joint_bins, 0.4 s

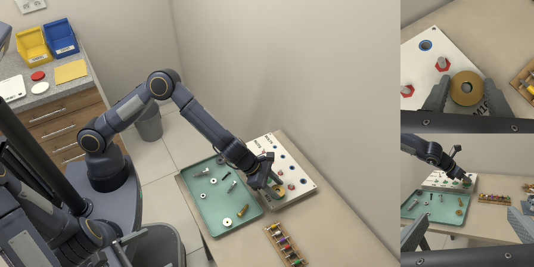R joints 58 -26 -5 140 62 75 48, 296 -270 263, 80 49 -34, 54 -84 6, 110. L joints -9 59 14 77 107 -19 46, 681 -27 64, 61 -30 -73, -44 -90 0, 47. Torso joints 514. Base. Camera 471 -577 1023, -3 66 -75, 99 -8 -11

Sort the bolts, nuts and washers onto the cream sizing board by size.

128 128 128 128 128 128 128 255 127 131 124 128 124 132 133 86 128 128 128 128
